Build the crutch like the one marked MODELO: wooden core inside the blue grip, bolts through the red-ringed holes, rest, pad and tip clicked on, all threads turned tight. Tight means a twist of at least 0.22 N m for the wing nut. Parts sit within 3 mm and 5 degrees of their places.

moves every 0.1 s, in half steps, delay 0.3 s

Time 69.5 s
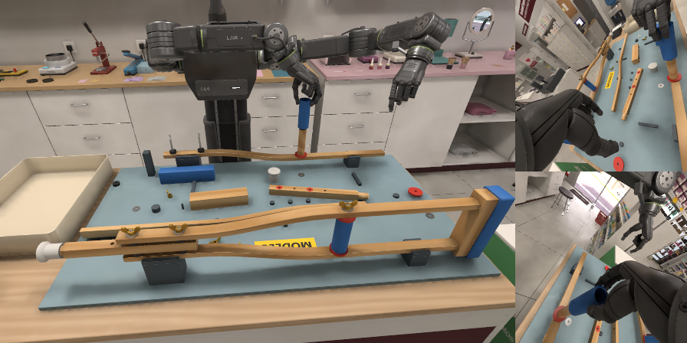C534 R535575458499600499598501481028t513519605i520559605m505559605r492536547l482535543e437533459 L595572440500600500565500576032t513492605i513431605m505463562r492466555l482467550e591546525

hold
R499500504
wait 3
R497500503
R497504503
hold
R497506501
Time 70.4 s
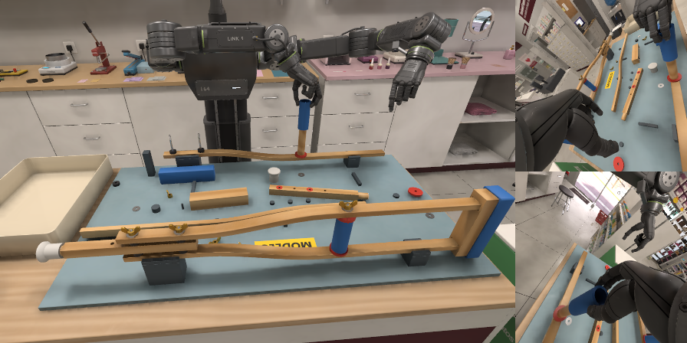C534 R535576458499600499598501481028t513519605i520559605m505559605r492536547l482535543e437533459 L595572440500600500565500576032t513492605i513431605m505463562r492466555l482467550e591546525

R497506501
hold
R497502503
hold
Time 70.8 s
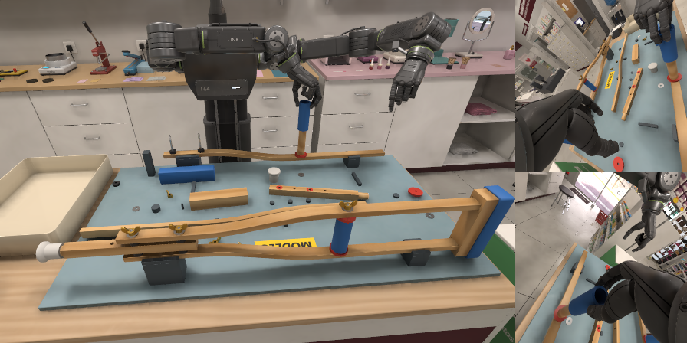C534 R535577458499600499598501481028t513519605i520559605m505559605r492536547l482535543e437533459 L595572440500600500565500576032t513492605i513431605m505463562r492466555l482467550e591546525

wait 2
R499520504
R499540504
R497560503e506540489
R497566501e502550488
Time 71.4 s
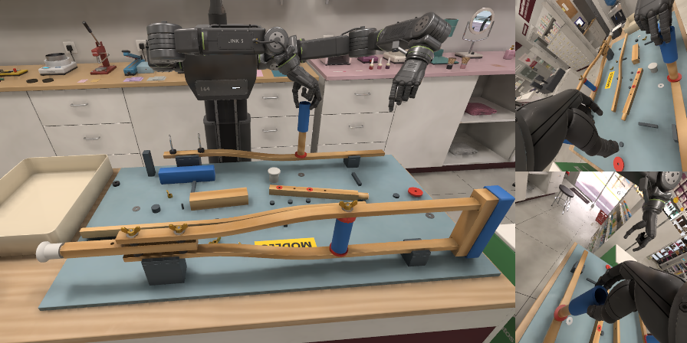C534 R535578458499600499598501481028t513519605i520559605m505559605r492536547l482535543e437534459 L595572440500600500565500576032t513492605i513431605m505463562r492466555l482467550e591546525

R497570501e505564487
R497570503e504568489
R497558503t500514497i499494499e501560492
R497544503e506548496
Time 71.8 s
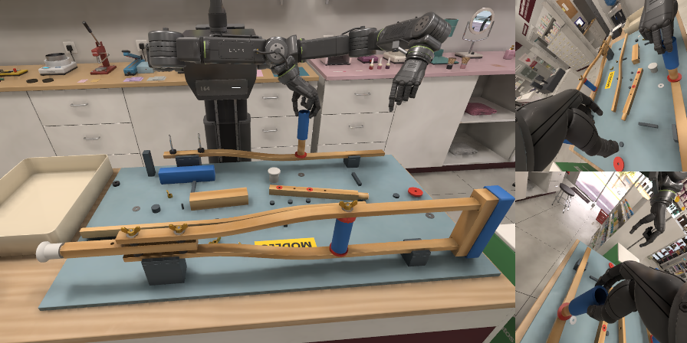C534 R535586458499600499598501482028t513519605i520559605m505559605r492536547l482535543e437539457 L595572440500600500565500576032t513492605i513431605m505463562r492466555l482467550e591546525

R497530503e505542498
R499520504e503536499
R497512503
hold
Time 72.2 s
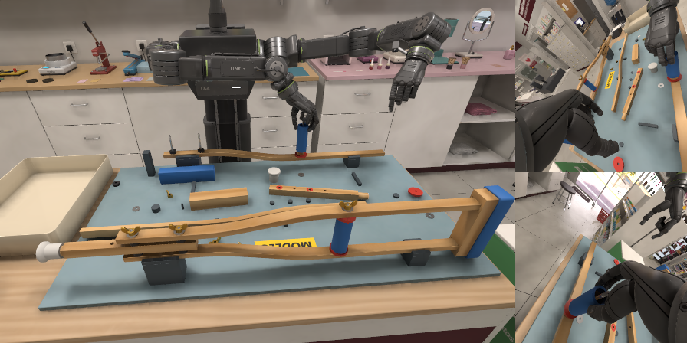C534 R535597458499600499598501482028t512519605i520559605m505560605r492536547l482535543e437549455 L595572440500600500565500576032t513492605i513431605m505463562r492466555l482467550e591546525

R497500501
Rt501515496i499492498m500492498
Rt502517495i499491498m500492497
Rt501514497i499493499m500493498
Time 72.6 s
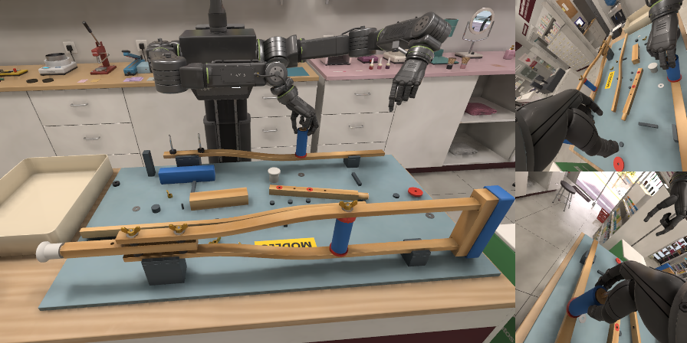C534 R535600459499600499598501481028t512519605i520559605m505560605r492536547l482535543e437553455 L595572440500600500565500576032t513492605i513431605m505463562r492466555l482467550e591546525

Rt501507499i500497499m500497499
Rt500500501i500501500m500500501
Rt500499500m500501500
Rt500499500i500502500m500502500
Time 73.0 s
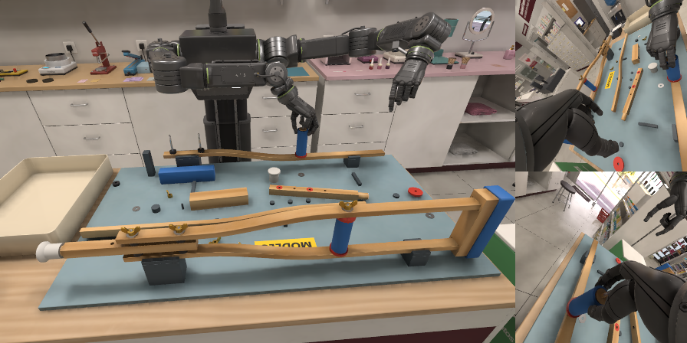C534 R535600459499600499598501481027t512519605i520559605m506559605r492536547l482535543e437553455 L595572440500600500565500576032t513492605i513431605m505463562r492466555l482467550e591546525

Rt500498499i500502500m500502499
Rt500498500i500503500m500503500
Rt500494500i500505500m500505500r500498502l500499502
Rt501495500r500497503l500498503
Rt501497500r500499505l500498505
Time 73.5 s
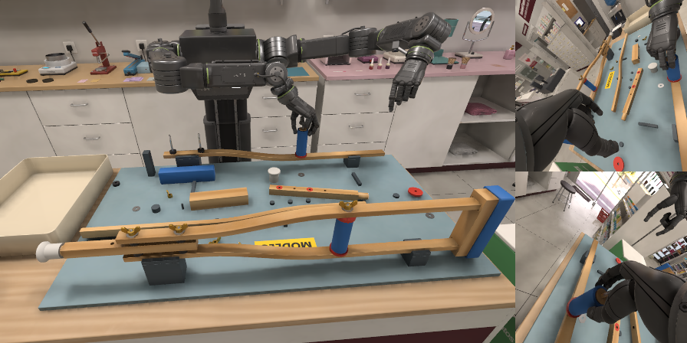C534 R535600459499600499598501481032t512517605i520561605m506562605r492536547l482535543e437553455 L595572440500600500565500576032t513492605i513431605m505463562r492466555l482467550e591546525

Rr500500504l500500503
R497496501r500500503l500500503
R497490501
R497478503r500500502
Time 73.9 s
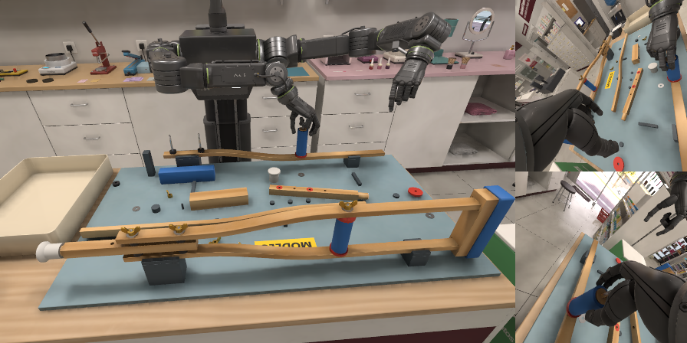C534 R535600459499600499598501481042t513512605i520566605m506567605r492534550l482533546e437553455 L595572440500600500565500576032t513492605i513431605m505463562r492466555l482467550e591546525

R497466503l501500501
R497450503r500500502
R497438501
R497434501
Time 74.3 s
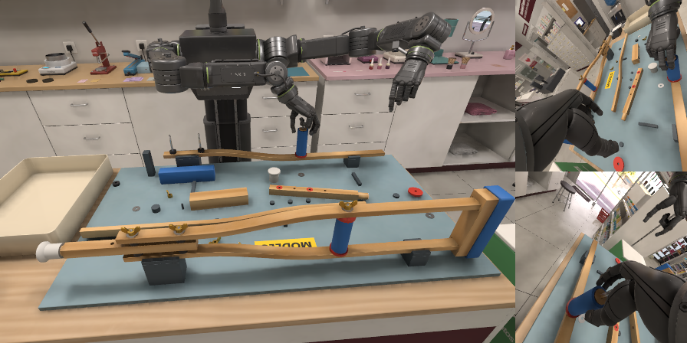C534 R535599458499600499598501481042t513512605i520566605m506567605r492534554l481533549e437553455 L595572440500600500565500576032t513492605i513431605m505463562r492466555l482467550e591546525

R497438503e506462506
R499454504e502462507
hold
hold
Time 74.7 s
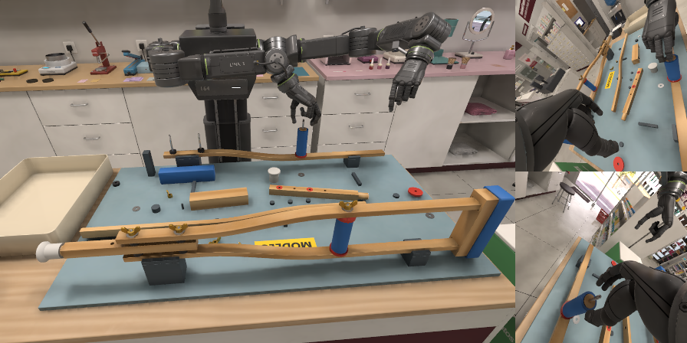C534 R535590458499600499598501481042t513512605i520566605m506567605r492534555l482533550e437548455 L595572440500600500565500576032t513492605i513431605m505463562r492466555l482467550e591546525

hold
hold
Li500498500m500500501
Lt499504500i501494501m499500510
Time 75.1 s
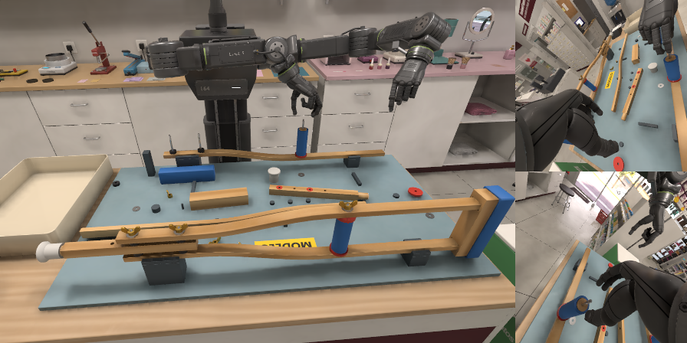C534 R535584459499600499598501481042t513512605i520566605m506567605r492534555l482533550e437543456 L595572440500600500565500576032t513492605i513431605m505463562r492466555l482467550e591546525

Lt499511500i504487500m499490528
Lt500516499i505484499m499465539
Lt500515498i506487498m501453531
Lm501459514
Lm501476502
